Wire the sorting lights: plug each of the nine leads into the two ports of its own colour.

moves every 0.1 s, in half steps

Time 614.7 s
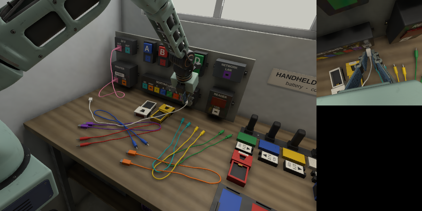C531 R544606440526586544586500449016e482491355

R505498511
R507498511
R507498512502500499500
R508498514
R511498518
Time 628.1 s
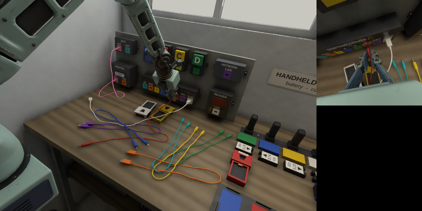C531 R527607448529583548586500449011e469487364

R505500511
R505500509
R506500509
R507498512502500499500
R507498512
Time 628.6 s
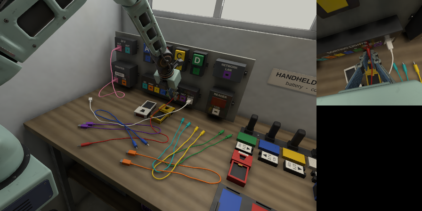C531 R528607450529583548586500449011e469488366

R508496514503500497500
R510496516
R511496520
R511494520505502497500
R512494522
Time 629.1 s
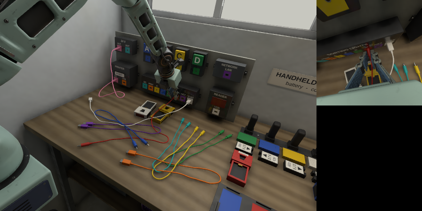C531 R528607451529583548586500448011e468489367

R515492525507500494500
R518492528509500494500
R521492534
R501504502498500501500
hold
